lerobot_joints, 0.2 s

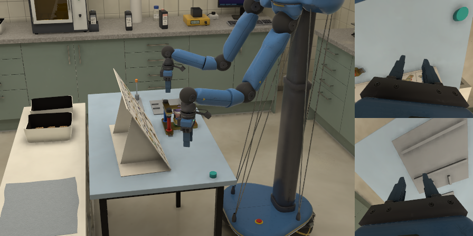R joints 10 20 88 0 -108 3, 542 -297 81, 0 0 -100, 23 97 0, 46. L joints 21 28 78 0 -106 -44, 564 400 98, -1 0 -100, 39 92 0, 46. Torso joints 789. Base. Camera 930 2182 1065, -16 -89 -42, -98 17 0
{"right_j1.pos": 10.0, "right_j2.pos": 19.5, "right_j3.pos": 88.2, "right_j4.pos": 0.1, "right_j5.pos": -107.9, "right_j6.pos": 3.0, "right_grip.pos": 48, "left_j1.pos": 20.8, "left_j2.pos": 28.1, "left_j3.pos": 77.8, "left_j4.pos": -0.1, "left_j5.pos": -106.4, "left_j6.pos": -44.1, "left_grip.pos": 48, "t1.pos": 788.7, "forward.pos": 0.0, "left.pos": 0.0, "turn_left.pos": 0.0}

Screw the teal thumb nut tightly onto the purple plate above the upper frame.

{"right_j1.pos": 10.0, "right_j2.pos": 19.5, "right_j3.pos": 88.2, "right_j4.pos": 0.1, "right_j5.pos": -107.9, "right_j6.pos": 3.0, "right_grip.pos": 48, "left_j1.pos": 26.4, "left_j2.pos": 27.6, "left_j3.pos": 76.6, "left_j4.pos": -0.1, "left_j5.pos": -104.6, "left_j6.pos": -47.1, "left_grip.pos": 48, "t1.pos": 788.7, "forward.pos": 0.1, "left.pos": -0.1, "turn_left.pos": 0.0}
